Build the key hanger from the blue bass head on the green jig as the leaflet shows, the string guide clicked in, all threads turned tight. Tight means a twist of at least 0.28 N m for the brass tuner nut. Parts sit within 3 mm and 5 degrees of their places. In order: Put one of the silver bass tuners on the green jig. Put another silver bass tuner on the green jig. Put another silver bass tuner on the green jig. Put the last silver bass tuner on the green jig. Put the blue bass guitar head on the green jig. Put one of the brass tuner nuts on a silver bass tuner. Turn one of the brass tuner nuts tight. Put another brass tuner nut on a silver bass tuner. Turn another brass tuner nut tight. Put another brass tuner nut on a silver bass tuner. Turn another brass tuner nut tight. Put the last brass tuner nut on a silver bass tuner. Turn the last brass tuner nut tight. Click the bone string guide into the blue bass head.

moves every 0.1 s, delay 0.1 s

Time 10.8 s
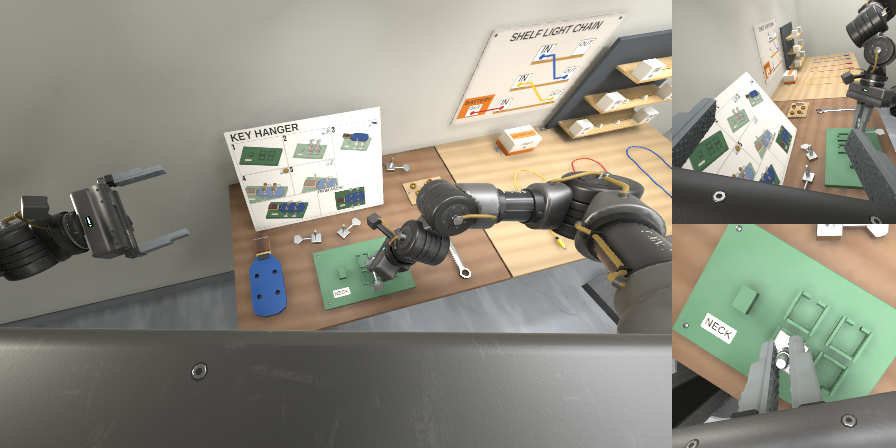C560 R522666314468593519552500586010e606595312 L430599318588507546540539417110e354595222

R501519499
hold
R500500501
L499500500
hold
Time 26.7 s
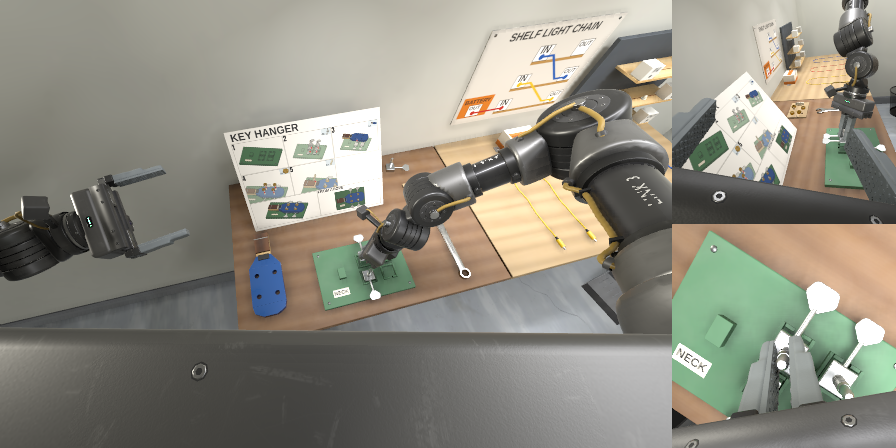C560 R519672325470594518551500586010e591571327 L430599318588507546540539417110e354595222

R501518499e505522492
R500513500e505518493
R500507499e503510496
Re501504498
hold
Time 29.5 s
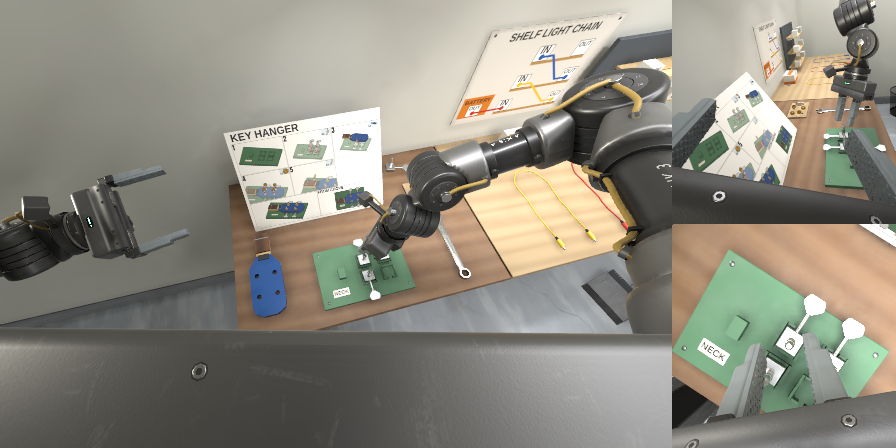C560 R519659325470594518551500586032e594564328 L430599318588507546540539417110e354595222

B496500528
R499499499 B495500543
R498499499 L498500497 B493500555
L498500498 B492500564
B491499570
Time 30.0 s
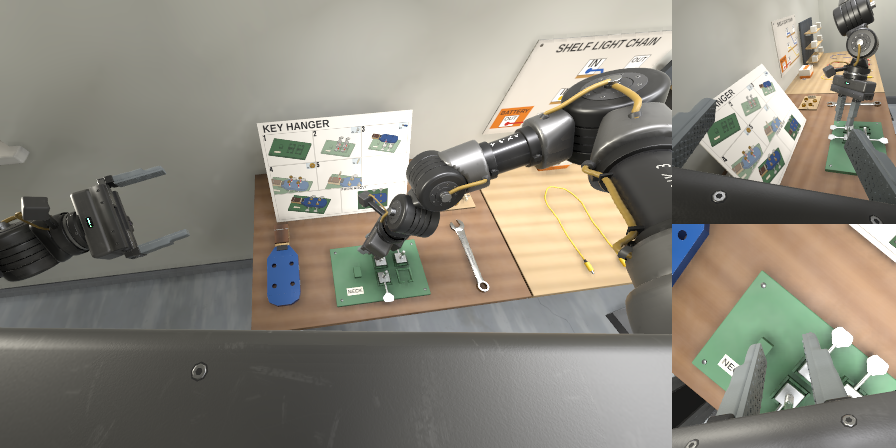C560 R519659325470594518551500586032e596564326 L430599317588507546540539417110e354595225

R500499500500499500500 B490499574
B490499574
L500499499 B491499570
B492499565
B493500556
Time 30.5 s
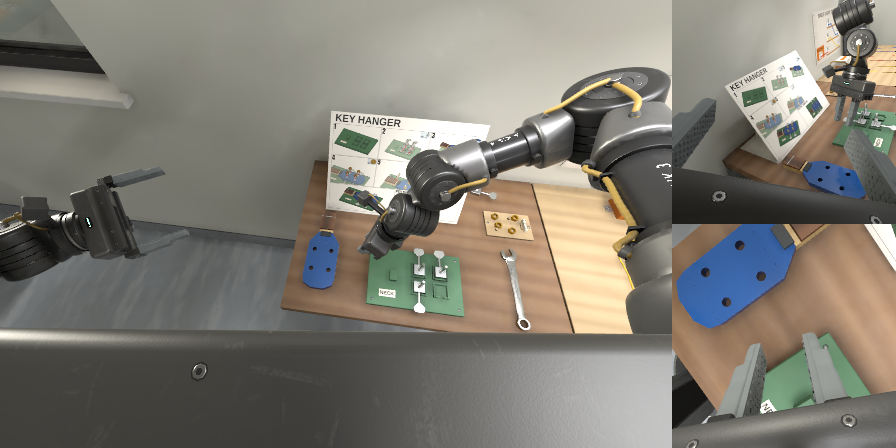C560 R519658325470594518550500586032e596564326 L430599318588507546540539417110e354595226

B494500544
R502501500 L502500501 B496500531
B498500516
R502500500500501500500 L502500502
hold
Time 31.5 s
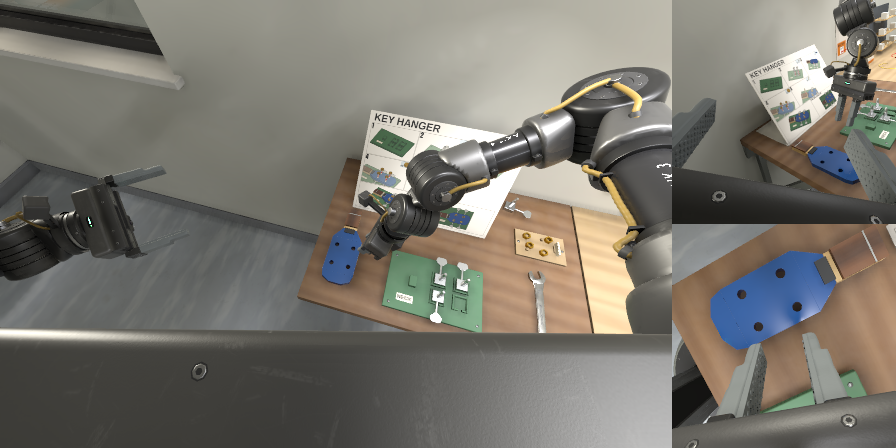C560 R519658325470594518551500586032e594564328 L430599318588507546540539417110e354595222

R557503508500513501500
R560503508501514501500
R559503508501514501500e551496469
R557502508500514500500
R556501508500514500500
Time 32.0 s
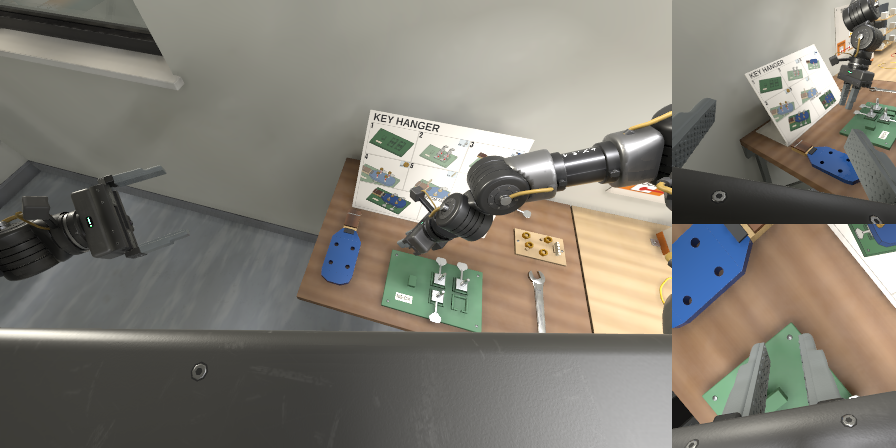C560 R548660329474593525570500571026e618563316 L430599318588507546540539417110e353595222

R557502508501514500500
R559503508501514500500
R560503508500514501500
R558503508500514501500e530493463
R558502509501514500500e523494466
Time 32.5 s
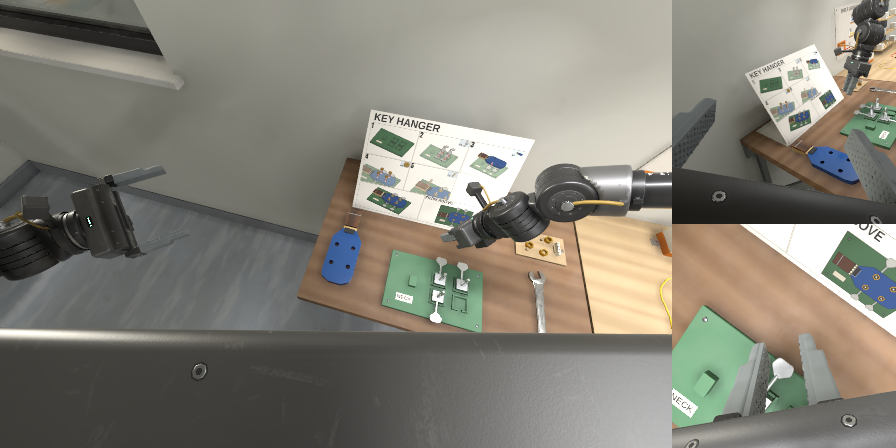C560 R578661334481593531586501551026e640561296 L430599318588507546540539417110e353595222

R557502509501514499500e520494469
R558502508501515500500e518495469
R558503509501515500500
R559503511501515500500
R557503514500515500500
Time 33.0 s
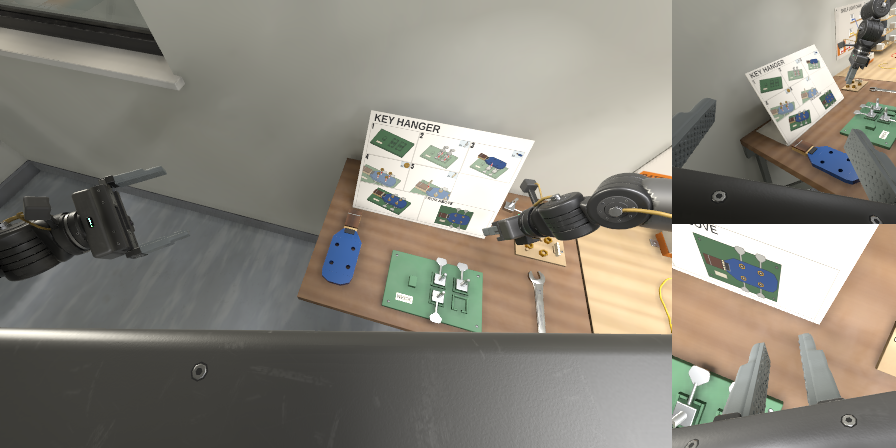C560 R608663339490593537596500528026e651559280 L430599318588507546540539417110e354595222

R557502518500516500500
R553503524501517500500
R549503530501518500500
R539503539501519499500e488503525
R529503547501519499500e481505536
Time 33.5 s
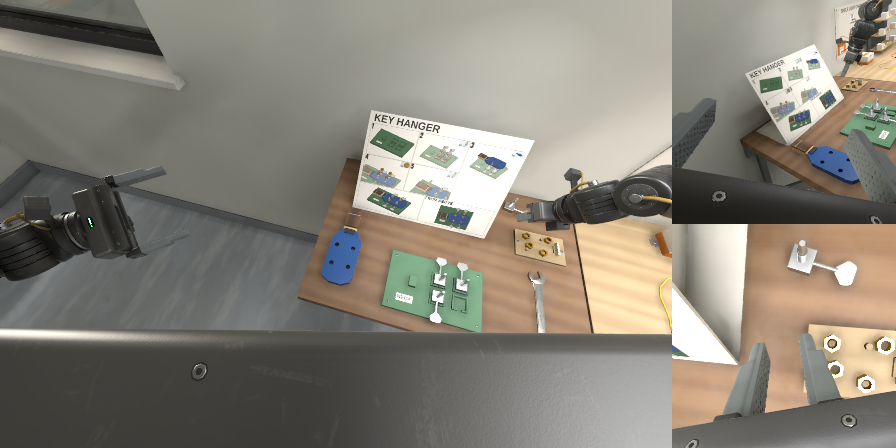C560 R636664351500592539600501498026e652560277 L430599318588507546540539417110e354595222

R519502550501518499500e476508541
R512502544500515499500
R506501527501509499500
hold
hold
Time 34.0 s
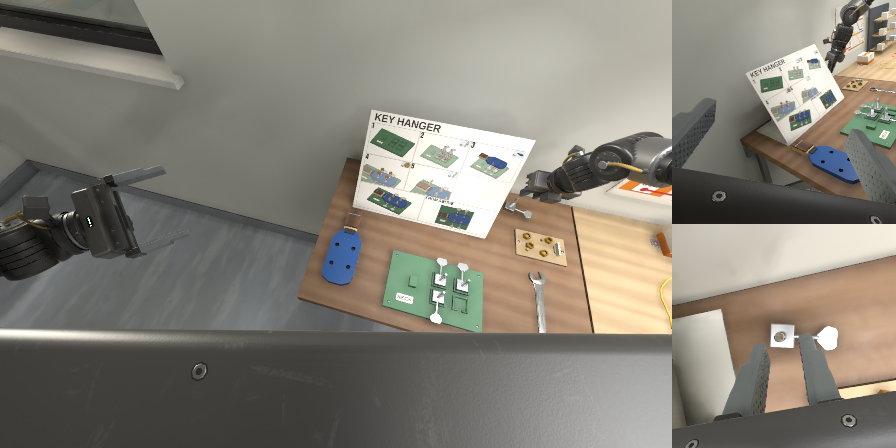C560 R644665370510592538596500474026e642563293 L430599318588507546540539417110e354595221

R500499499500500500500
hold
hold
R496510504
R494521507500499500500
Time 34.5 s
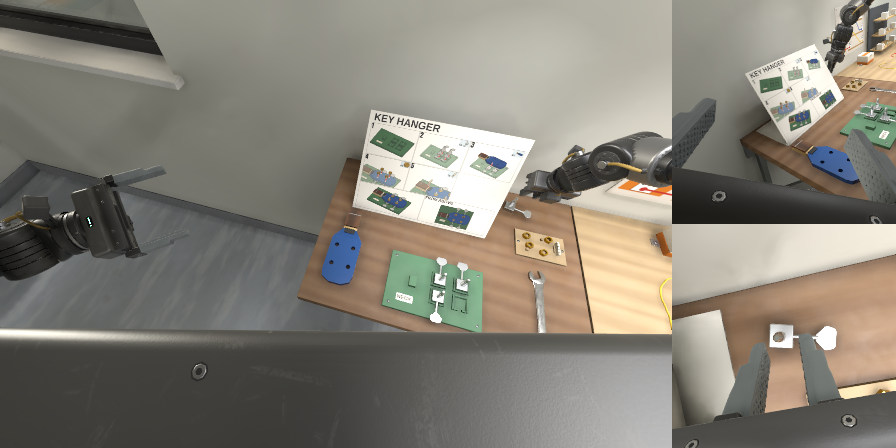C560 R644665370510592538596500473026e642563294 L430599318588507546540539417110e354595222

R495528508
R498530508
R500529506
R500525504
R500515503
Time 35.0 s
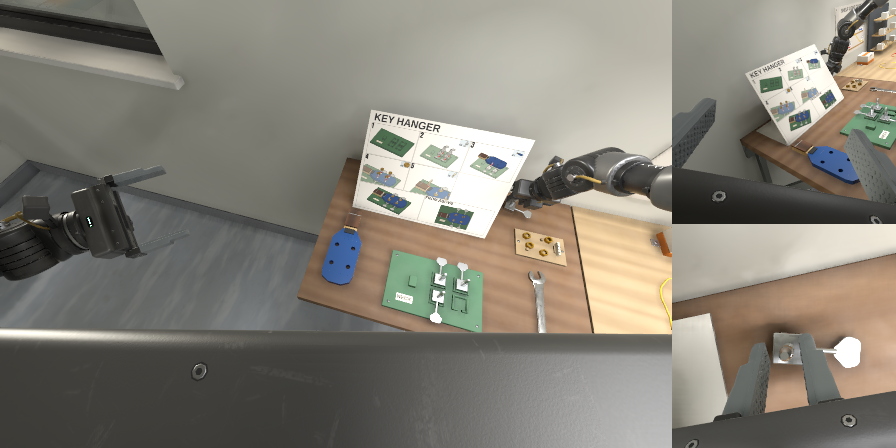C560 R642680374510592538597500474026e634573300 L430599318588507546540539417110e354595222

hold
hold
R500499499500500500474
hold
hold
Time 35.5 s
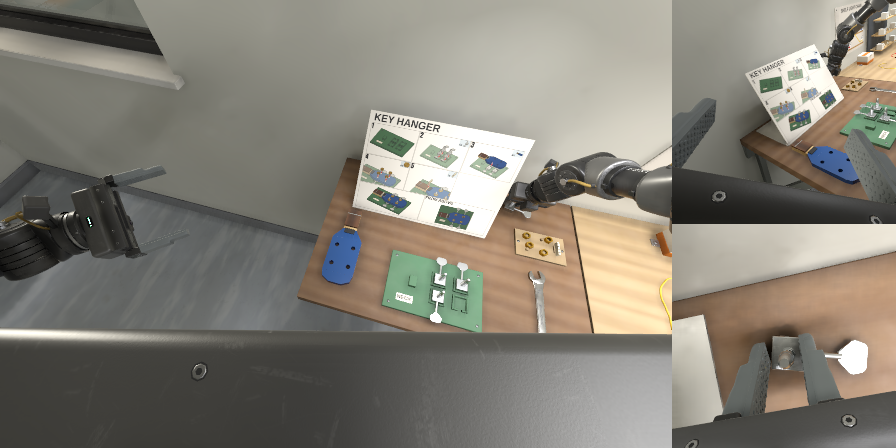C560 R642682374510592538597500474026e632576301 L430599318588507546540539417110e354595222

hold
R500500500
hold
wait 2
R501485498
R502469495500501500500
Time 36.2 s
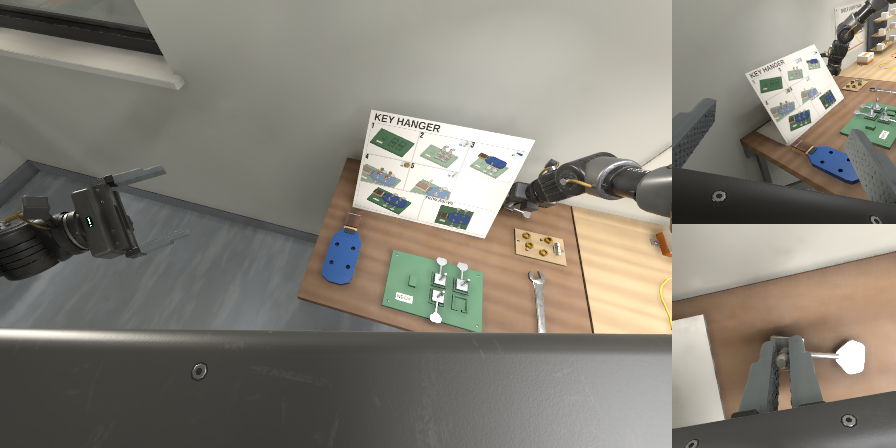C560 R642682374510592538597500474010e632576301 L430599318588507546540539417110e354595222

R504457486500504500500
R502458475500507500500e527466475
R492467465501511500500
R480480461500516500500
R471491460500518500500
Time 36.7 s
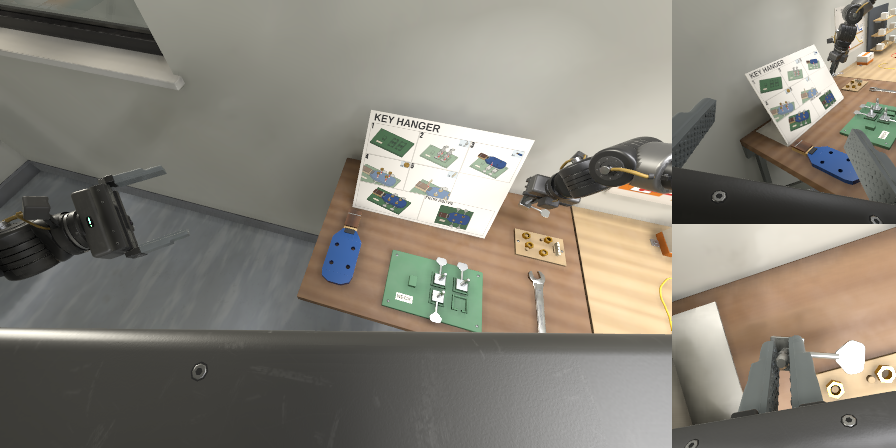C560 R641664363515591538593500462010e644562291 L430599318588507546540539417110e354595222

R468497462500519500500
R467501462500519500500
R466501461500520499500
R466501460499520499500e487505519
R465501461499520500500e482504526
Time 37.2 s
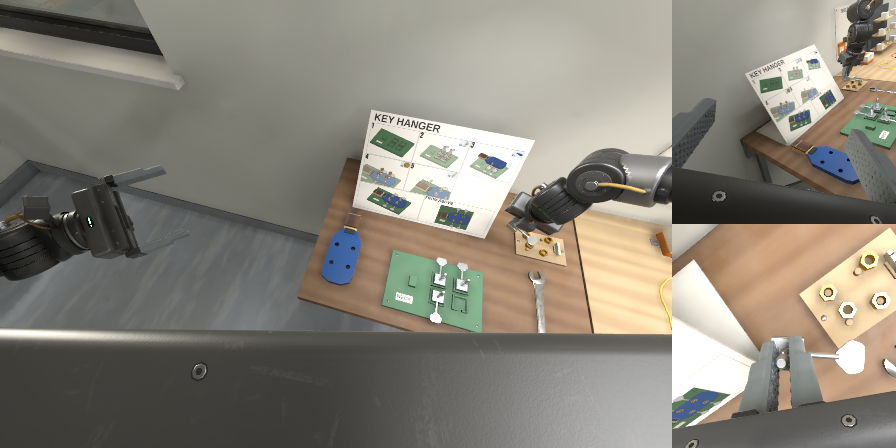C560 R624662343527591531575500434010e646562288 L430599318588507546540539417110e354595222

R465501461500520500500
R465501461500520499500e470506537
R465501461499520499500e460499546
R466501461499519499500e448494551
R466500460499520499500e439491552
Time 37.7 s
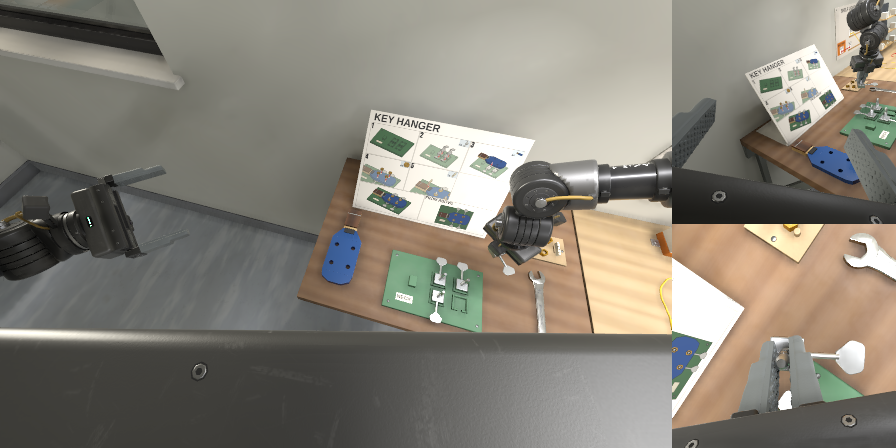C560 R607662323536591520548501412010e633564304 L430599318588507546540539417110e353595222

R466500460499520499500e431490550
R466500460499520499500e430499540
R467501460499520499500e433506530
R471506460499520500500e444509522
R478512464499518501500e462516511
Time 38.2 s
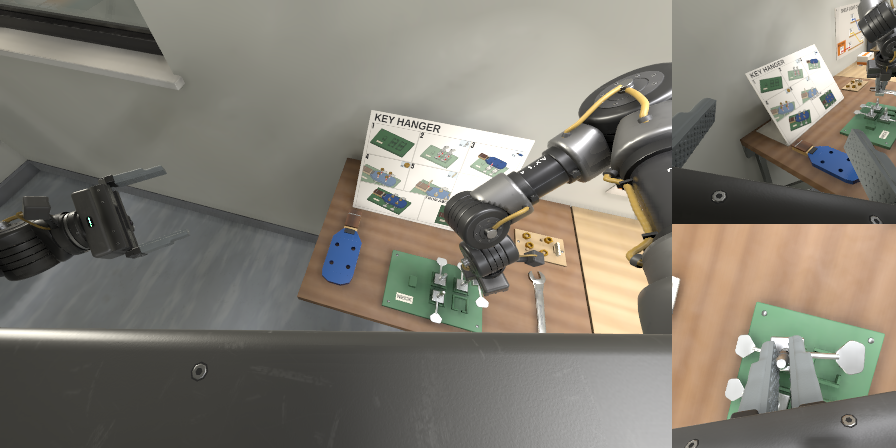C560 R590663303542591507516500401010e601562326 L430599318588507546540539417110e354595222

R488522473499513502500e485523501
R496527485499508502500
R501520495
R501508498500501501500
hold
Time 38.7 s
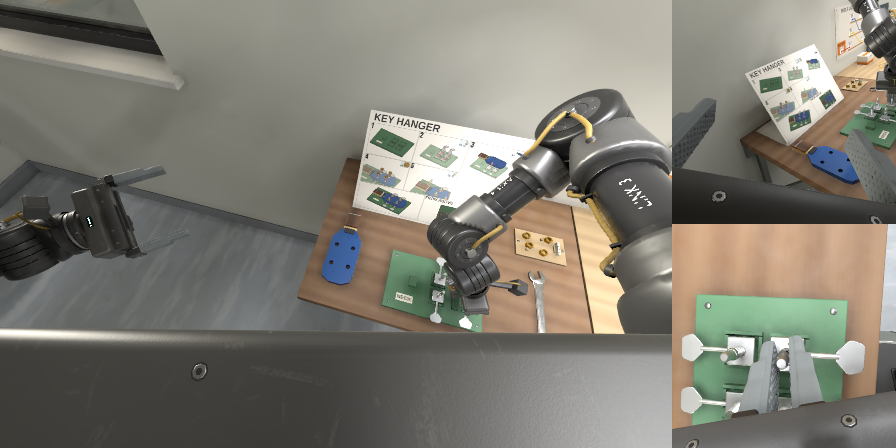C560 R585672293540592499499499400010e592571327 L430599318588507546540539417110e353595222

R499499500
hold
R499503501
R497510501
R497514501
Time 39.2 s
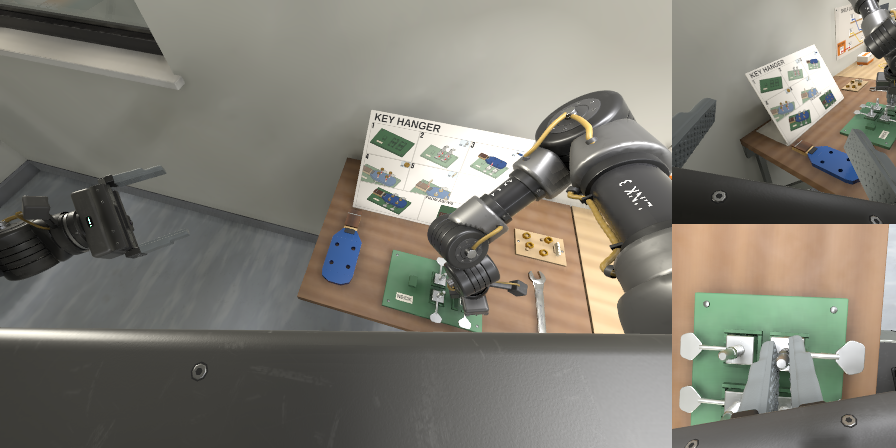C560 R585673293540592499499500400010e593572327 L430599318588507546540539417110e354595222

R497512501
R498510501
R499509500
R500508500
hold
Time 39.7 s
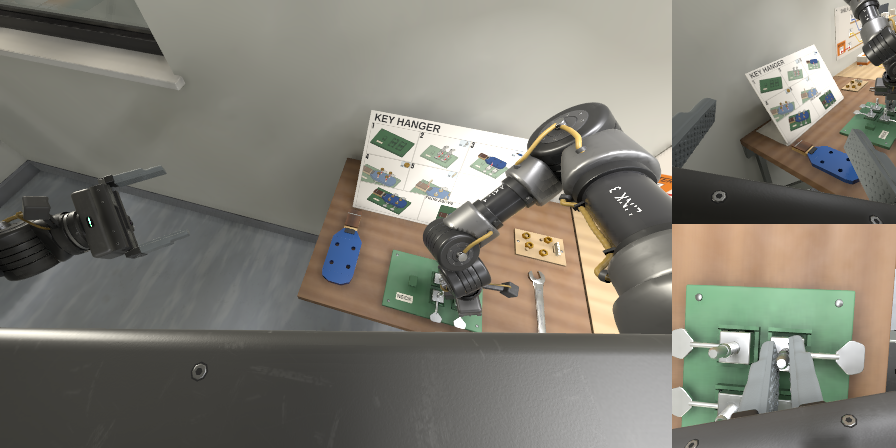C560 R585678294540592500499500400010e592576327 L430599318588507546540539417110e354595223

R500508500500501501500
hold
hold
R499502500
R499497500
R500492500
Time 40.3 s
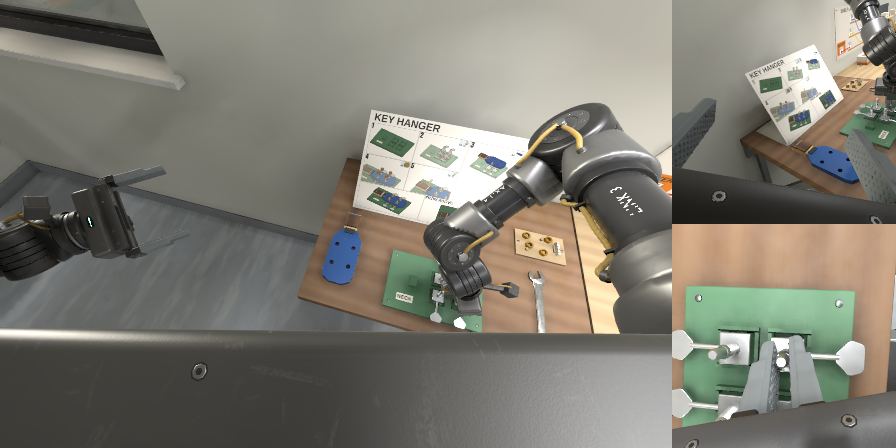C560 R584677294540592500498500400010e592576326 L430599318588507546540539417110e354595222

R501488499
R500491499
hold
R500499500
hold
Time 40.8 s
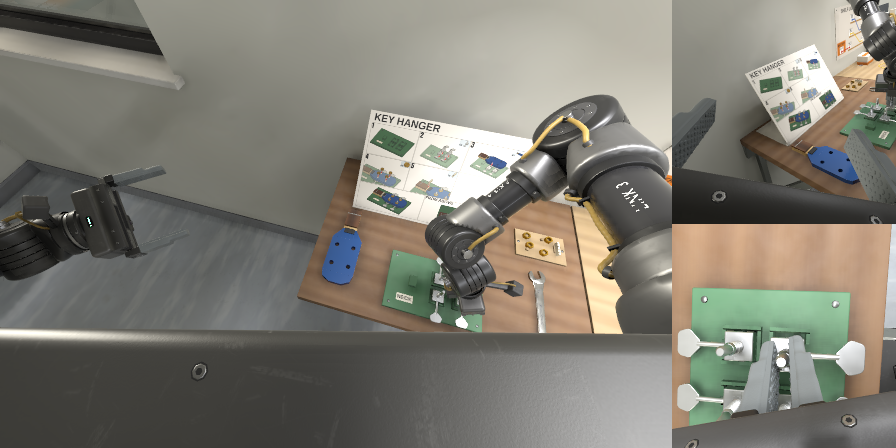C560 R584674294539592499498500400010e592573327 L430599318588507546540539417110e354595222

hold
R500507500
R501513499
R501514499
R501510500500499500500
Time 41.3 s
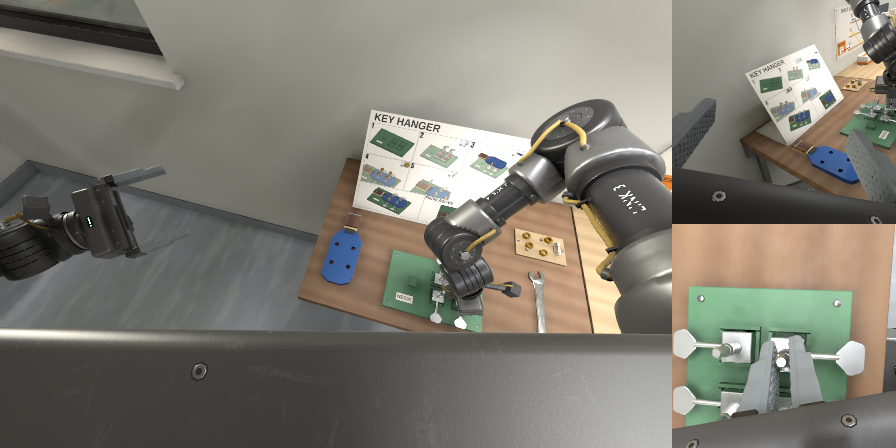C560 R584677294540592499498500400010e593575326 L430599318588507546540539417110e354595222

R500507500
hold
hold
R499502500
R499497500
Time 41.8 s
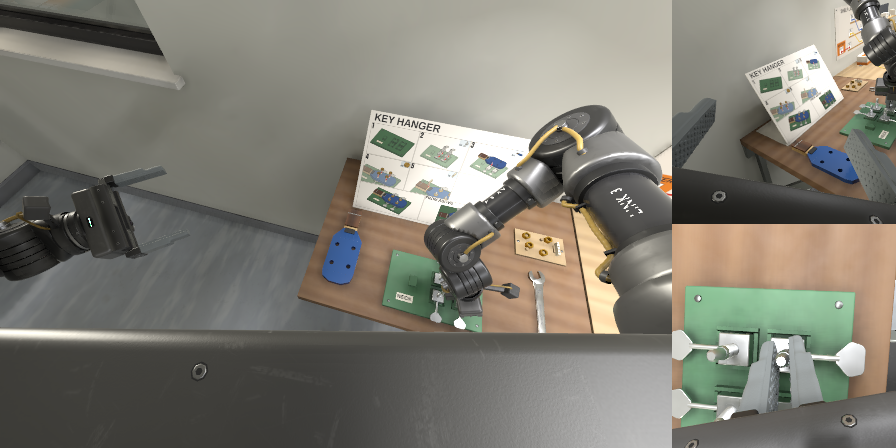C560 R585678294540592500499501400010e593577326 L430599318588507546540539417110e354595222

R500491500
R500488500
R500491499
hold
hold
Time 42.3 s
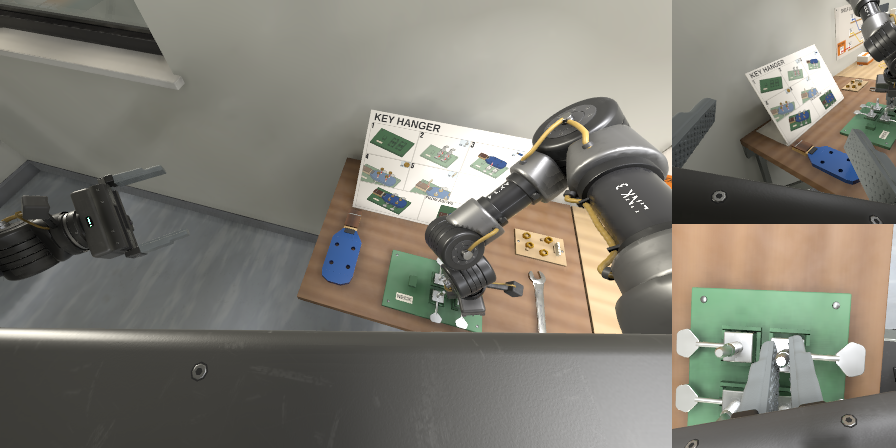C560 R584674294539592500499500400010e593574326 L430599318588507546540539417110e354595222

hold
R500506500
R499512500500499500500e496508499
R500514500
R500511500
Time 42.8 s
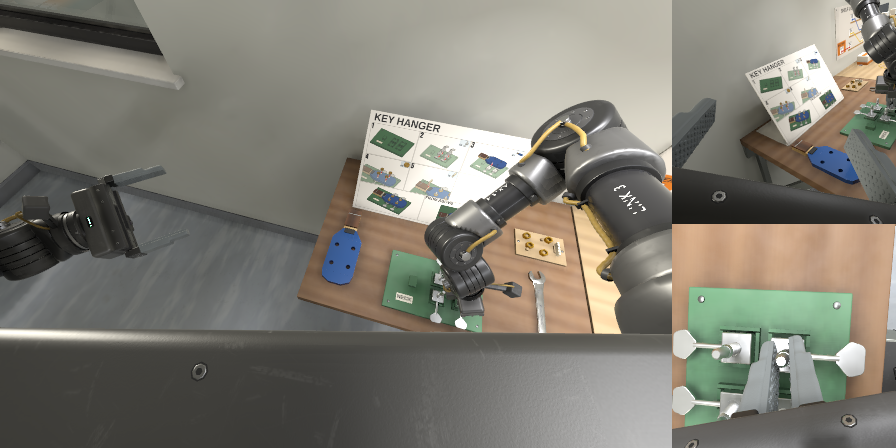C560 R584676294540592500499500400010e592575326 L430599318588507546540539417110e354595222

R500507500500500500500
hold
hold
R500502500
R500497500
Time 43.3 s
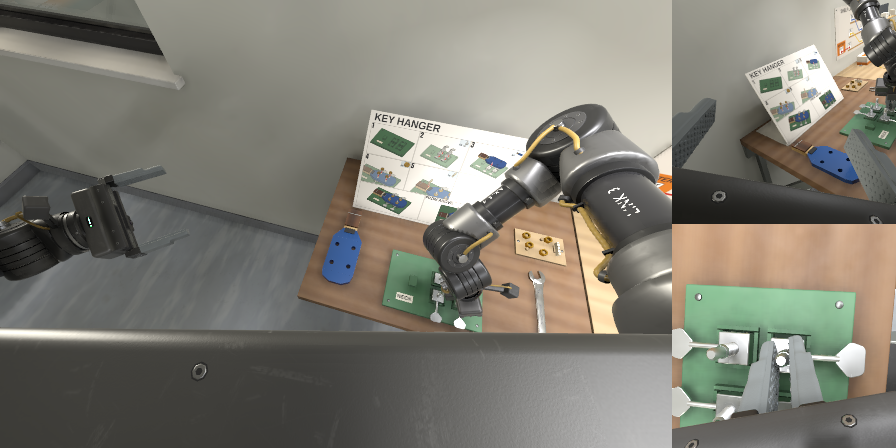C560 R585678294540592501500501400010e592576326 L430599318588507546540539417110e354595222

R500491500
R500487500
hold
R500497500
hold
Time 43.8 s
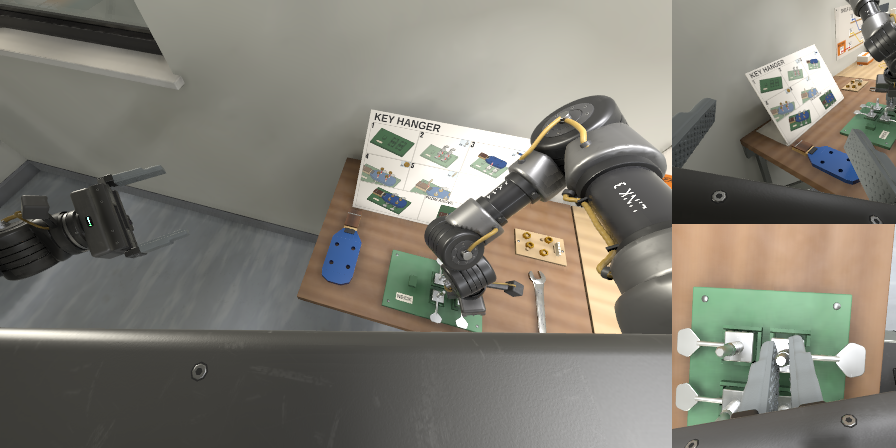C560 R584674294540592500500500400010e592573327 L430599318588507546540539417110e354595222

hold
R501503500499500496500
R501506499498501493500
hold
hold
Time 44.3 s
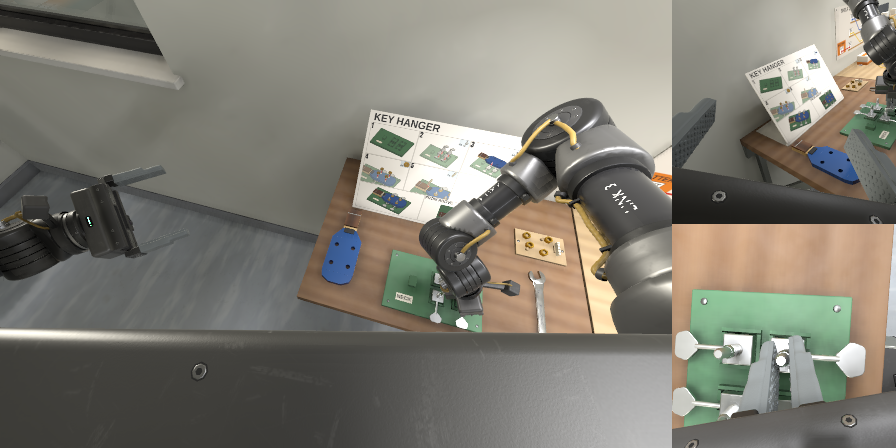C560 R585675294544590498499499400010e588575327 L430599318588507546540539417110e353595222

R500500499500500499500
hold
R501500499500500500500
R500501500
R500504500
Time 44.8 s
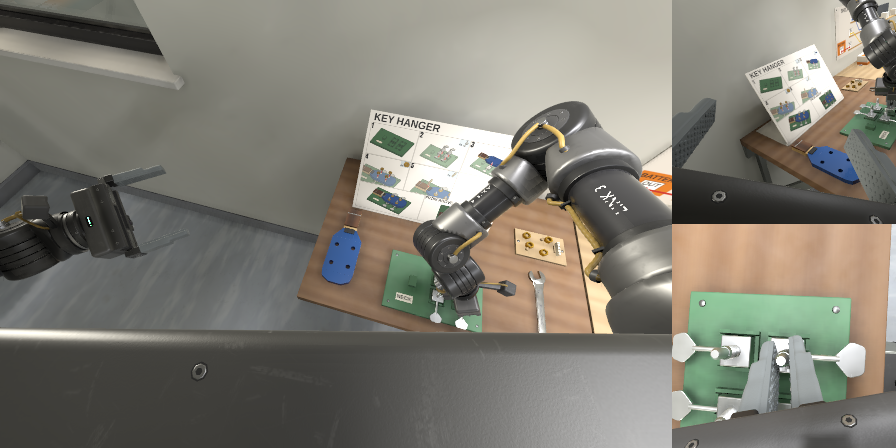C560 R585676293546589498499498400010e586576327 L430599318588507546540539417110e353595222

R501506499
R501506499
R501506500
R500507500
R500506500
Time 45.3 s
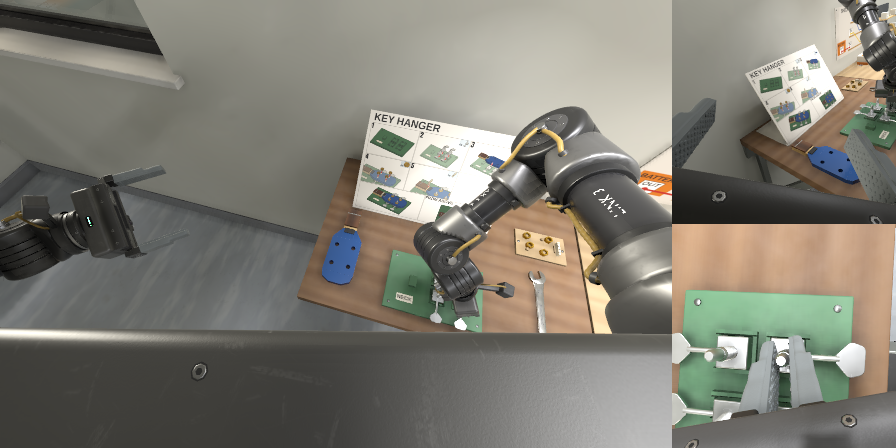C560 R585678293546589498499498400010e587578327 L430599318588507546540539417110e354595222

hold
hold
hold
R500504500499500500522
hold
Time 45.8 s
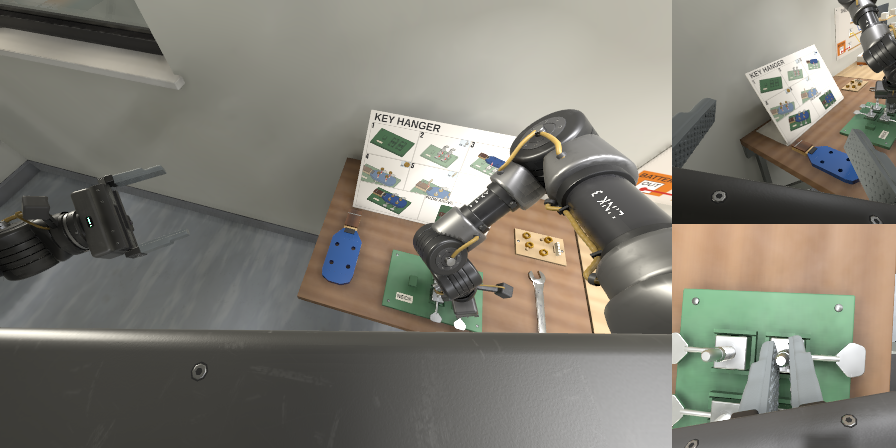C560 R585679294546589499499499400010e587579327 L430599318588507546540539417110e354595222

hold
R501500500
hold
hold
R500484500500497500500
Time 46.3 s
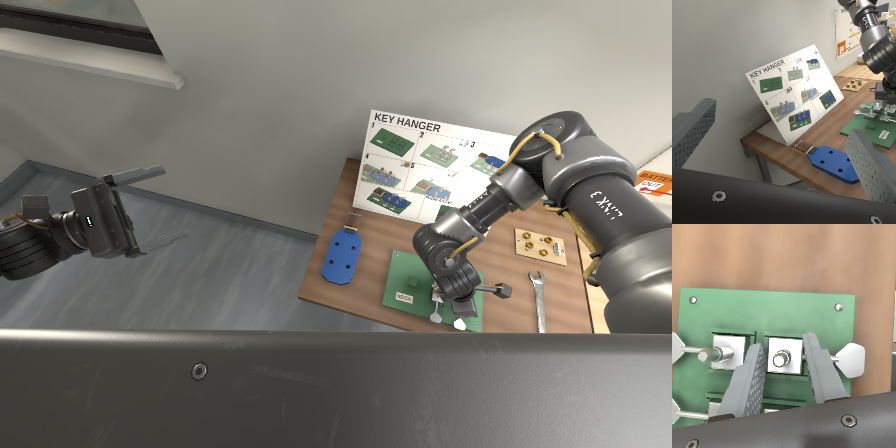C560 R585680293546589498499498400032e587579326 L430599318588507546540539417110e354595222

R499469501500494500540e492476509
R491461505500489501540e479467513
R482464510500485501540e463465514
R470477516500483501540e455474511
R460490520500481501540
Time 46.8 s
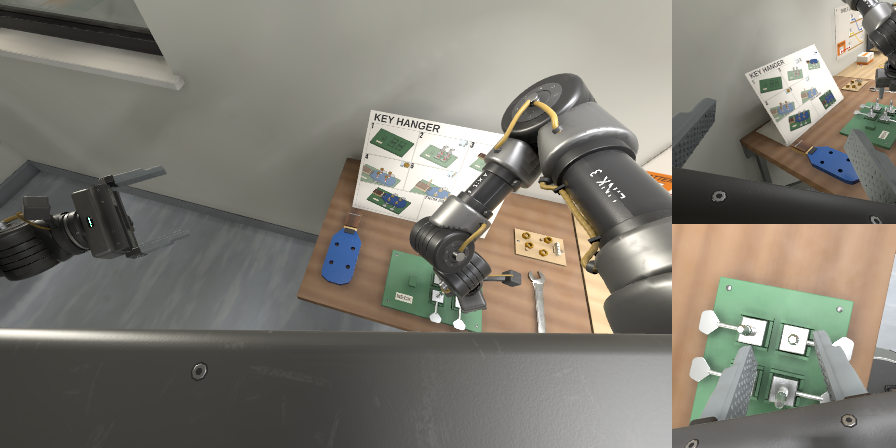C560 R580665296544589506517499401056e578568331 L430599318588507546540539417110e353595222

R456499522499481502538
R455502522499481502500e460491501
R455503523499481502500e458486500
R454503523500480502500e462488499
R453503522500480503500e472493497
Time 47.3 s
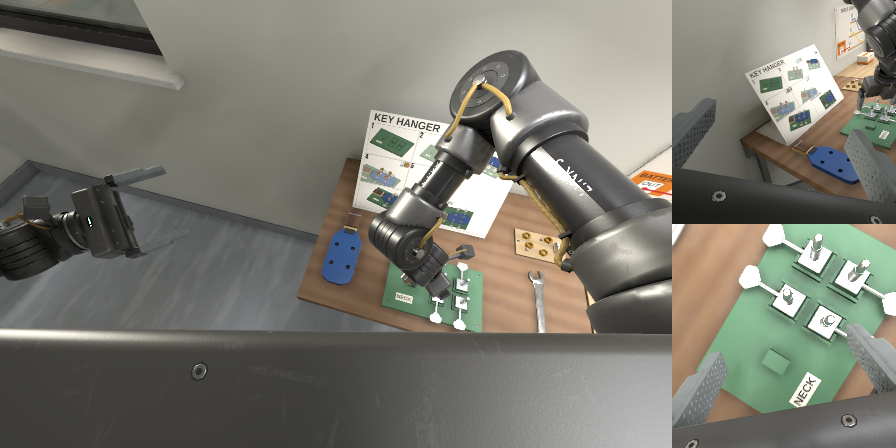C560 R557664308537591519549498413101e556562332 L430599318588507546540539417110e353595222

R454503522499480503500e482499496
R455502522499480502500e489500499
R455503522499481502500e488499499
R455503521499481502500e486497498
R454502521499480502500e486497497
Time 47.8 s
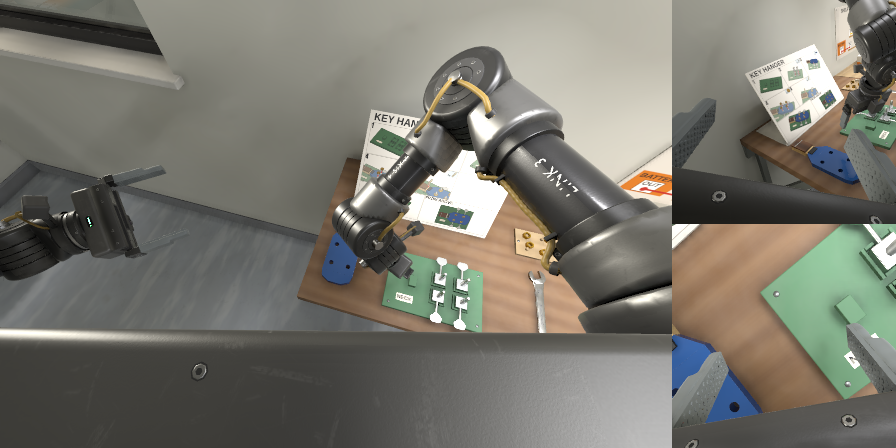C560 R533666319526592528576499435101e546560331 L430599318588507546540539417110e353595222

R453502521498480502500e494504498
R454503521498481502500e497507499
R457503521498481502500e497509498
R460502518499482502500e497510498
R475501511499489502500e501508499
